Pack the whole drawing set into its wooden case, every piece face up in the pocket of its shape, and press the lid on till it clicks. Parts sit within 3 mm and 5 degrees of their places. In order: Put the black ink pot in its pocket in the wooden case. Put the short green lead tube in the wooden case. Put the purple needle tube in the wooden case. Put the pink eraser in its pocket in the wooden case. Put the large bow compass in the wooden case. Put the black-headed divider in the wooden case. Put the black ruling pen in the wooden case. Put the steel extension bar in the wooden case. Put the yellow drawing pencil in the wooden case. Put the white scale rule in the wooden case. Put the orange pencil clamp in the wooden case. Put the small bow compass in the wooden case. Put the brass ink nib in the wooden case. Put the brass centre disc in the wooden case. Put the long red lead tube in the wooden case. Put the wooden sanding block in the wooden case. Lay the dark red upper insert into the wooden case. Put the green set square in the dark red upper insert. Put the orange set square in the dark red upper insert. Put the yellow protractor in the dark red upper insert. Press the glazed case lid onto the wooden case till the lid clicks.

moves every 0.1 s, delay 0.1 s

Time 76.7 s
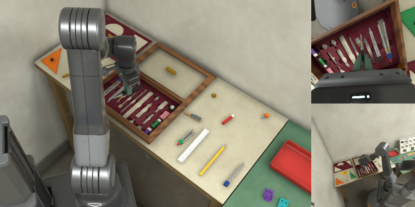C553 R476778474498600498442500582009e460649417

R492508508500482500500
R495508504500489500500
R498506502
R500505500
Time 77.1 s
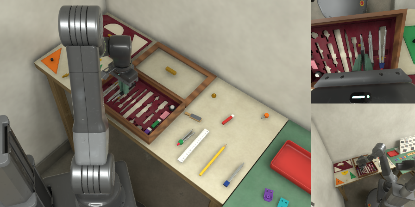C553 R473782478498600497424501565009e458652422

R500503499
R500502499
hold
hold
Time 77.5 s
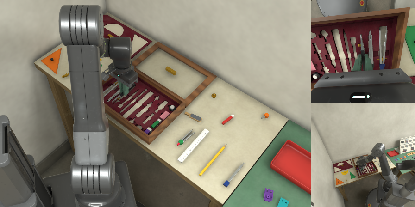C553 R473784478498600497424501565009e458652424

hold
R501500500501499500500
R501502500
R500503499
R500504499
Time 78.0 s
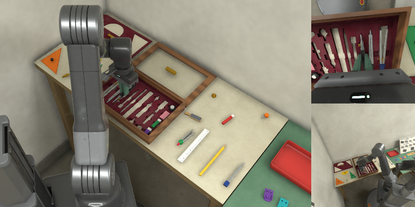C553 R473784478498600498424500565009e458653424

R500505499501500499500
R500505499502500498500
hold
R500500499501500500500
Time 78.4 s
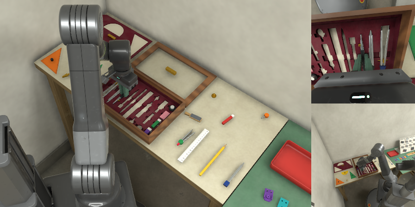C553 R473786478500600499424500565009e457653425

R500500499501500500500
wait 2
R500500499500500500510
R500500499500500500505
hold
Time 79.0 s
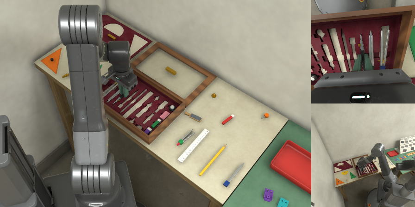C553 R473786478500600501424500565009e457653425

hold
hold
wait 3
R501494499
R502487498500501500500
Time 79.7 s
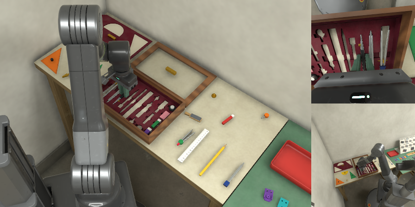C553 R473786478500600500424500565014e457653425

R507485494500506500500
R513486488500512500500
R522488481500520500500
R530489474500527500500
